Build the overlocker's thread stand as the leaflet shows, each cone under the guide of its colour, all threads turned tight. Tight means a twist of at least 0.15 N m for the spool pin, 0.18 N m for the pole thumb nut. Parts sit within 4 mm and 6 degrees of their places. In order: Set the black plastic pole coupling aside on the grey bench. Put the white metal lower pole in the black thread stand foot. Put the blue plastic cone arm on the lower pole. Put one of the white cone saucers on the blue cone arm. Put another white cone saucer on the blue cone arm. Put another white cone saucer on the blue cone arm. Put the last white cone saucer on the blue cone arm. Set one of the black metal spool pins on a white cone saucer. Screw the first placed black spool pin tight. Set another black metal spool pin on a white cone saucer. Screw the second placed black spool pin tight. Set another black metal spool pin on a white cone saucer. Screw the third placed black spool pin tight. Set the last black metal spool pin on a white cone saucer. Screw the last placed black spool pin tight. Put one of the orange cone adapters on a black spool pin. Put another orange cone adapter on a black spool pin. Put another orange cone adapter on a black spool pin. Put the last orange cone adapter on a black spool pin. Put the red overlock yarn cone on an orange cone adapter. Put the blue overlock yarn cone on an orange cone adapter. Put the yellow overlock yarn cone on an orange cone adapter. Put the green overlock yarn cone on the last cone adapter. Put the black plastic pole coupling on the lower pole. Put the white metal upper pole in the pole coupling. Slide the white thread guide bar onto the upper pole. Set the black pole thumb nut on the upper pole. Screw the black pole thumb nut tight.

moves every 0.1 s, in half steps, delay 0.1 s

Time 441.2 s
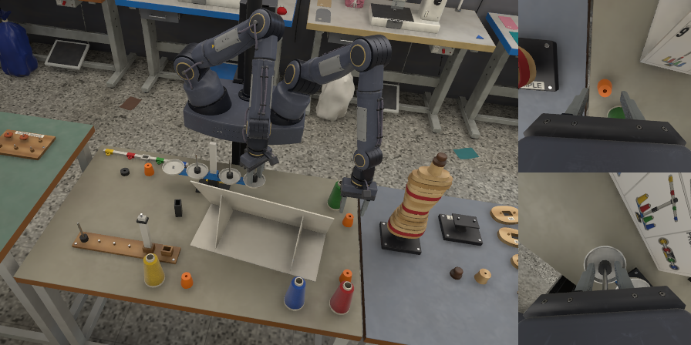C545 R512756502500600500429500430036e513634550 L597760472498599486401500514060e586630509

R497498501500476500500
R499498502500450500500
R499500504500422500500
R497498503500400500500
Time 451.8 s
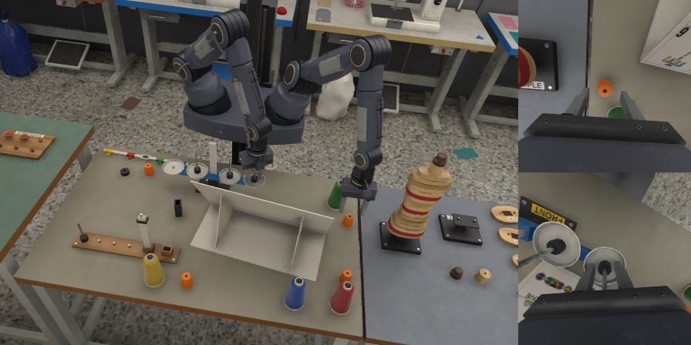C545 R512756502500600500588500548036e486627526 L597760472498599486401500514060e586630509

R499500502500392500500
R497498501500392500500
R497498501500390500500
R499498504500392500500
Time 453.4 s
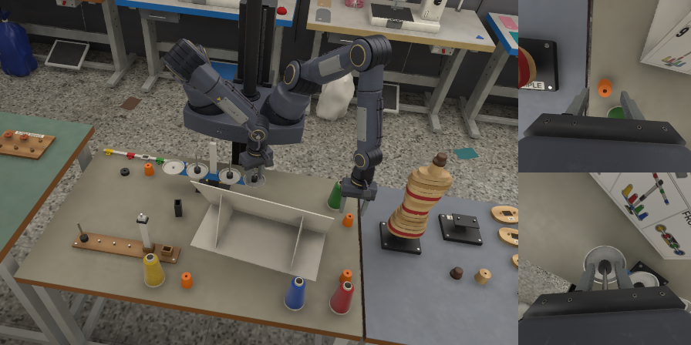C545 R512756502500600500419499442036e457642504 L597760472498599486401500514060e586630509

R499498504500488500500
hold
hold
R497500501501500498464
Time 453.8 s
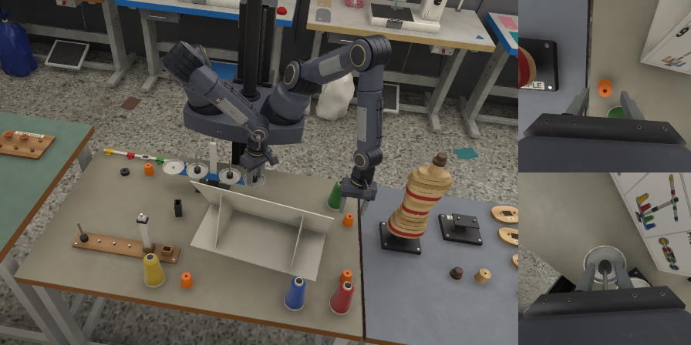C545 R512756503500600500429499430036e456643504 L597760472498599486401500514060e586630509

hold
hold
R499498502
hold
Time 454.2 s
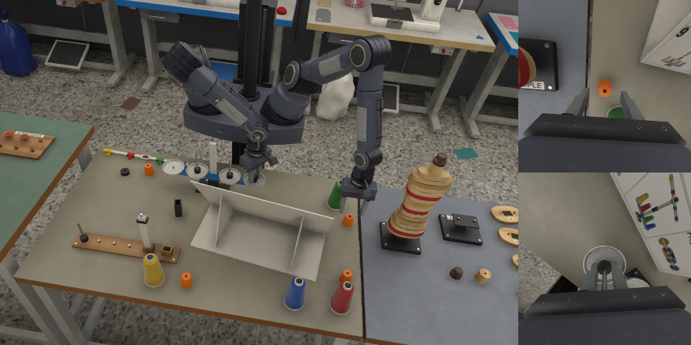C545 R512756502500600500429500429023e455643504 L597760472498599486401500514060e586630509

hold
R499498502500504500500
R499498502500524500500
R499498502500548500500
R499498502500576500500
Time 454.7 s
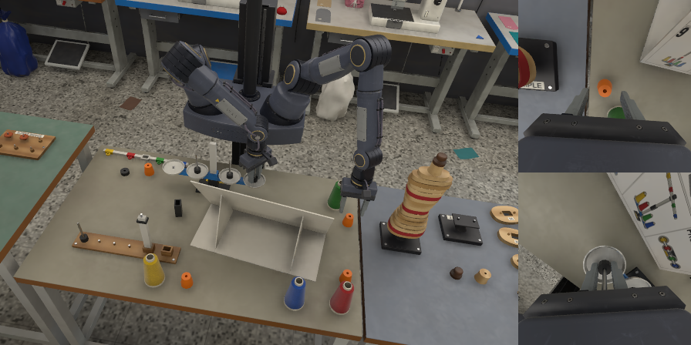C545 R512756502500600500424500435023e456643504 L597760472498599487401500514060e586630509

R499498502499598502500
R499498502499608502500
R499498502500608500500
R499498504500606500500
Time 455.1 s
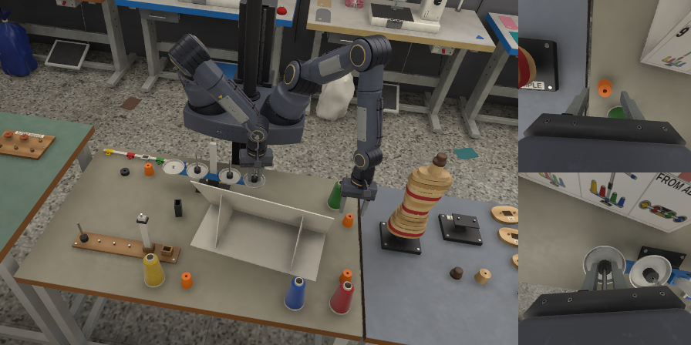C545 R512756502500600500400500498023e461638507 L597760472498599486401500514060e586630509

R499498504500608500500
R497498501500610500500
R497500501500608500500
R497500501499608502500
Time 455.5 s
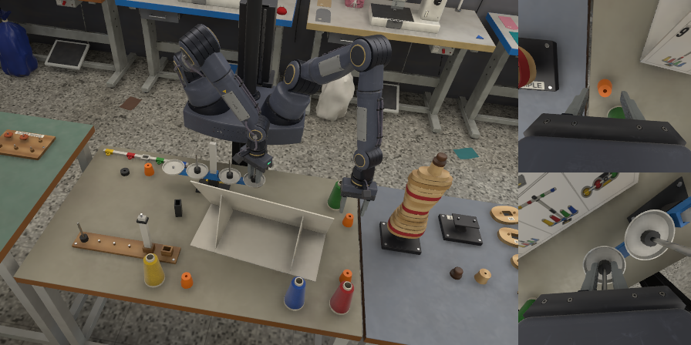C545 R512756502501600500430500571023e468633512 L597760472498599486401500514060e586630509

R499498504500608500500
R499498504500608500500
R497498501500608500500
R497498501500606500500
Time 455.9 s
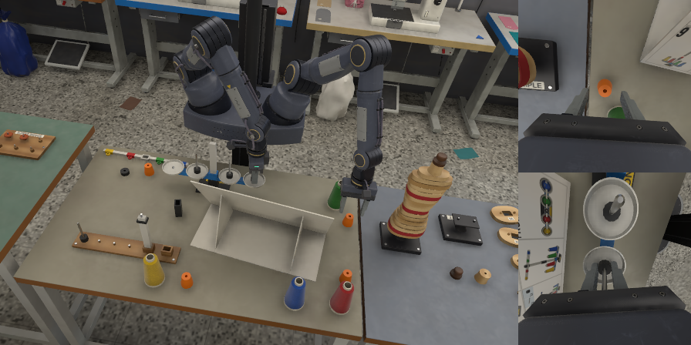C545 R512756503500600500506500600023e476629518 L597760472498599487401500514060e586630509

R499498502502606501500
R499500502502608501500
R499500502499608502500
R499498504499606502500
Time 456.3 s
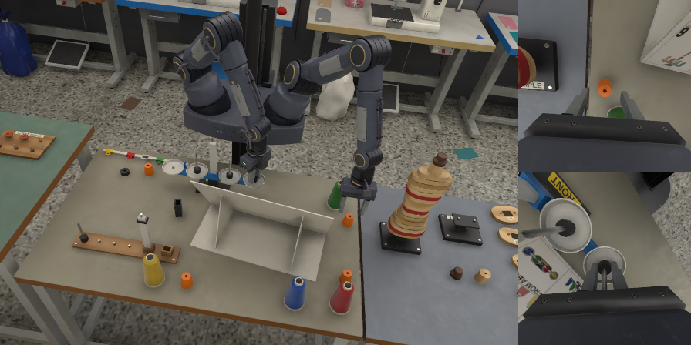C545 R512756502500600500577500564023e483628524 L597760472498599487401500514060e586630509

R499498504500606500500
R497498501500610500500
R497500501500608500500
R499500504500606500500
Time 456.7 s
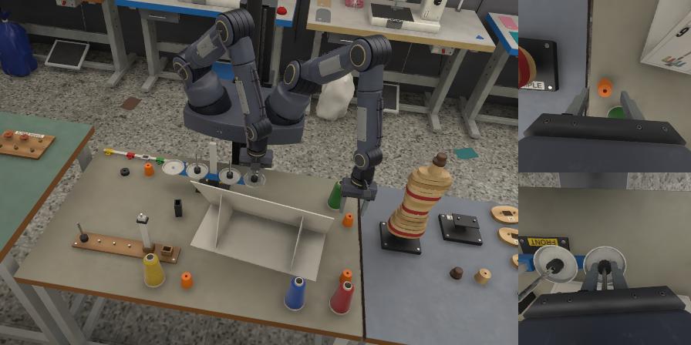C545 R512756502500600500599500486023e491627530 L597760472498599486401500514060e586630509

R499498504500606500500
R499498502500608500500
R499498502500608500500
R499500502500606500500
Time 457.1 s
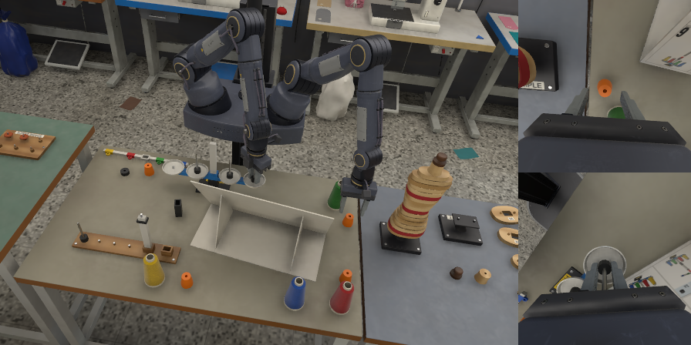C545 R512756502500600500557500418023e499628536 L597760472498599486401500514060e586630509

R499500502499606502500
R499498502499606502500
R499498502498604499500
R499498502498584499500
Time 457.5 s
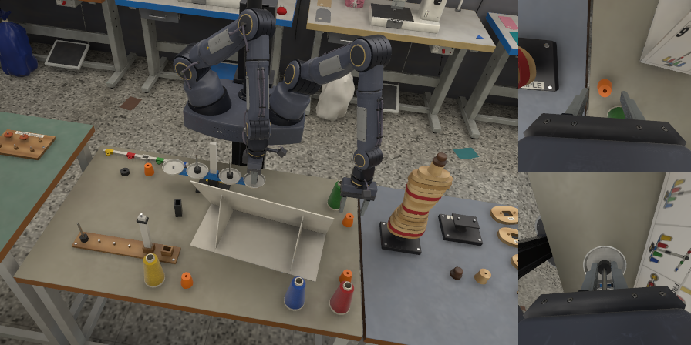C545 R512756502500600500480500402023e507631543 L597760472498599487401500514060e586630509

R499498502500562500500
R499498502500546500500
R499498502500536500500e519512516
R499498502500526500500
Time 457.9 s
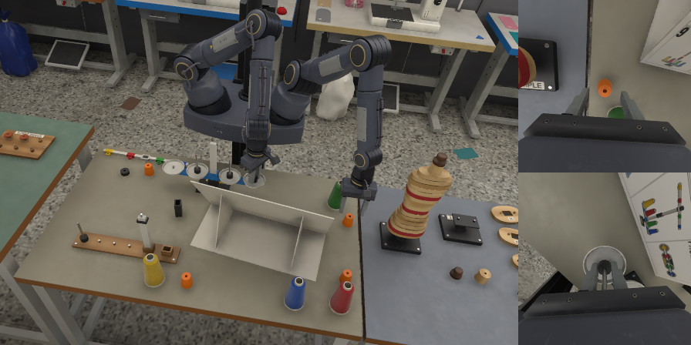C545 R512756502500600500434500425023e511633547 L597760472498599487401500514060e586630509

R499500502500518500500
R499500502500514500500
R499498504500508500500
R499498504500504500500
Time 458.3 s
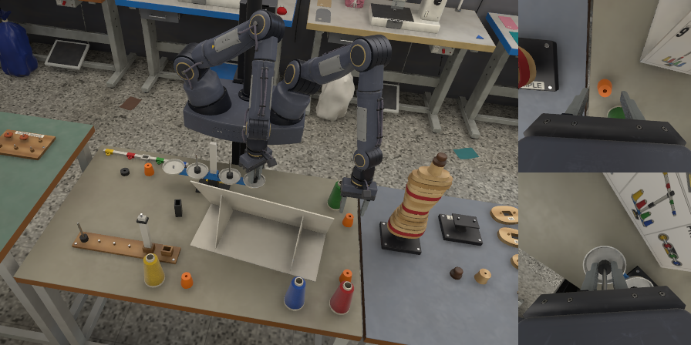C545 R512756502500600500423500436023e514635549 L597760472498599486401500514060e586630509

hold
hold
R499498502500502500513
hold
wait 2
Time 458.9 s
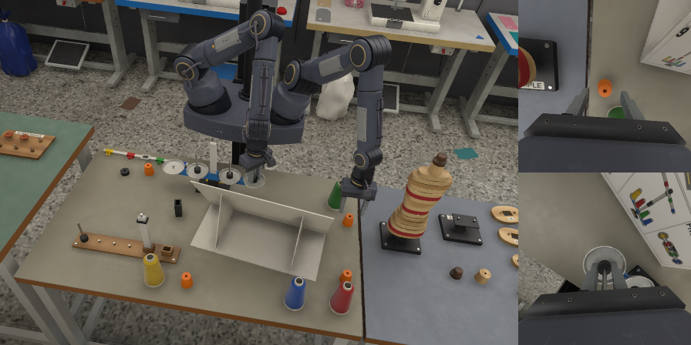C545 R512756502500600500422500437024e514635550 L597760472498599486401500514060e586630509

hold
hold
R497492503
R499476504
R499452502
